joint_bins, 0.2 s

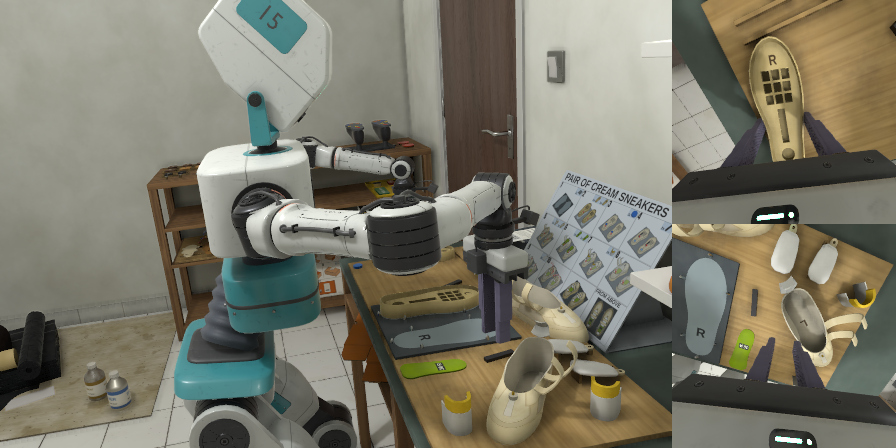R joints 102 57 -102 109 -85 86 -140, 433 -272 128, 0 0 -100, 20 -98 0, 34. L joints 83 72 -95 95 87 -79 11, 443 428 39, 0 0 -100, -22 -98 0, 73. Torso joints 258. Base. Camera 83 -1161 635, 9 95 -29, 99 -12 -10

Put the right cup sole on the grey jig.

128 128 128 128 128 128 128 67 132 129 131 133 129 121 131 128 128 128 128 128
